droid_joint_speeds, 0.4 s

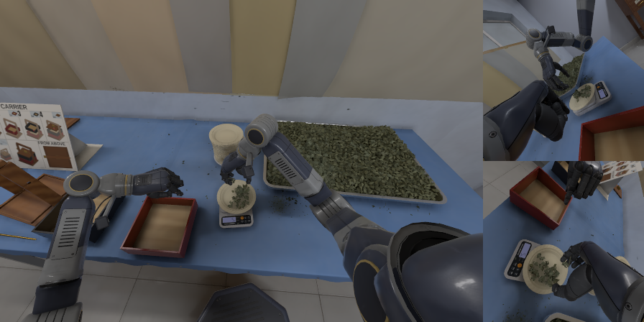R joints 24 50 -49 98 51 -103 -22, 463 -82 893, -3 -25 -97, 39 89 -24, 50, tips 15 14 124, 21 79 125, 4 79 125, -13 80 122, -28 81 109. L joints 56 38 -56 92 96 -86 -73, 452 119 899, 15 -49 -86, 1 87 -50, 0, tips 21 -44 80, 17 -47 124, 6 -43 75, -10 -40 66, -22 -38 60. Torso joints 521. Base. Head -12 47. Camera 112 -16 1382, 67 -14 -73, -21 -98 0

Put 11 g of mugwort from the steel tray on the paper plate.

[0.55, -0.13, 0.19, -0.02, 0.13, 0.16, -0.41, 0.05, 0.000, -0.050, 0.002, 0.000, 0.056, 0.000, 0.000, 0.057, 0.000, 0.000, 0.057, 0.000, 0.000, 0.047, -0.011, 0.00, 0.00, 0.00, 0.00, 0.00, 0.00, 0.00, 1.00, 0.000, 0.000, 0.000, 0.000, 0.000, 0.000, 0.000, 0.000, 0.000, 0.000, 0.000, 0.000, 0.000, 0.000, 0.000, 0.001, 0.000, 0.000, 0.000, 0.00, 0.00]
